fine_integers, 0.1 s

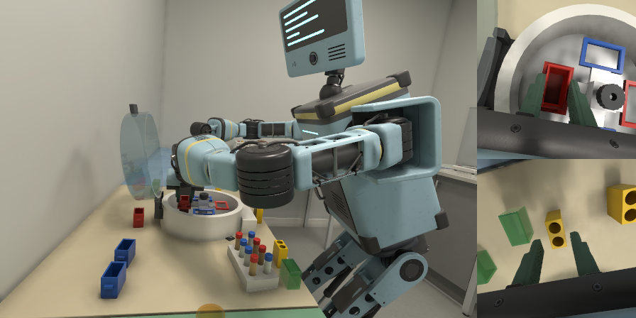R 561 -253 83, 0 0 -100, -99 -17 0, 37. L 557 33 83, 10 -57 -81, -98 -18 0, 29. Base. Camera 415 819 366, -3 -99 -17, -99 1 10
56063,-25294,8311,-24012,20219,-28,3663,55651,3321,8279,20466,-17133,6573,2930,0,0,0

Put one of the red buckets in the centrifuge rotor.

56212,-25354,6542,-23971,20274,-21,3663,55651,3322,8085,20464,-17115,6580,2459,-5,-13,0
